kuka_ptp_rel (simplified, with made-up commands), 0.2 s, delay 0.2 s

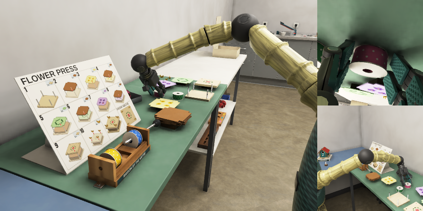R joints 126 30 31 76 99 88 -53, 870 -479 30, -9 -64 -77, 99 -14 0, 57. Torso joints 438. Camera 293 669 447, 41 -84 -36, -89 -45 2

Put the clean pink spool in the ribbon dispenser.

PTP_REL {A1 2.54, A2 1.38, A3 2.31, A4 0.83, A5 3.15, A6 1.04, A7 -1.57}
GRIP(50.6)
